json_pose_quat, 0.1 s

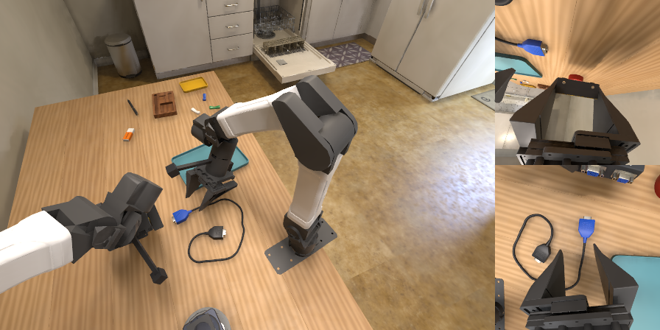R 286 -103 67, -9 45 -89, 97 26 3, 54. L 269 45 85, 67 -4 -74, 5 100 -1, 65. Camera -94 -40 641, 55 -33 -76, -51 -86 0
{"right": {"position": [0.286, -0.103, 0.067], "rotation": [0.176, -0.588, -0.774, -0.156], "gripper": 0.054}, "left": {"position": [0.269, 0.045, 0.085], "rotation": [0.359, 0.024, 0.933, -0.013], "gripper": 0.065}}

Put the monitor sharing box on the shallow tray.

{"right": {"position": [0.273, -0.134, 0.090], "rotation": [0.171, -0.588, -0.773, -0.164]}, "left": {"position": [0.290, 0.022, 0.081], "rotation": [0.357, 0.117, 0.926, -0.044], "gripper": 0.055}}
